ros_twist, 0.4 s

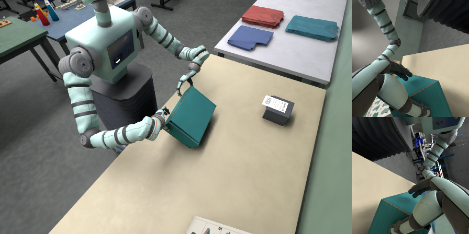R 458 -178 908, 27 41 -87, -57 79 20, 69, tips 13 -3 104, 18 79 105, 3 79 105. L 452 30 907, 29 -39 -87, 52 83 -20, 69, tips 14 2 104, 18 -79 106, 3 -79 105. Base. Camera 750 -586 1579, -32 52 -79, 88 47 -4

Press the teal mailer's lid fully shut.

right_twist: {linear: {x: 0.083, y: 0.003, z: 0.058}, angular: {x: -0.01, y: 0.25, z: -0.01}}
right_gripper: {position: 0.053}
right_thumb: {thumb_x: -0.001, thumb_y: 0.003, thumb_z: 0.000}
right_index: {index_x: 0.000, index_y: 0.000, index_z: 0.000}
right_middle: {middle_x: 0.000, middle_y: 0.000, middle_z: 0.000}
left_twist: {linear: {x: 0.084, y: 0.003, z: 0.060}, angular: {x: -0.02, y: 0.24, z: -0.01}}
left_gripper: {position: 0.054}
left_thumb: {thumb_x: -0.003, thumb_y: -0.002, thumb_z: 0.000}
left_index: {index_x: 0.000, index_y: 0.000, index_z: 0.000}
left_middle: {middle_x: 0.000, middle_y: 0.000, middle_z: 0.000}
cmd_vel: {linear: {x: 0.000, y: 0.000}, angular: {z: 0.000}}
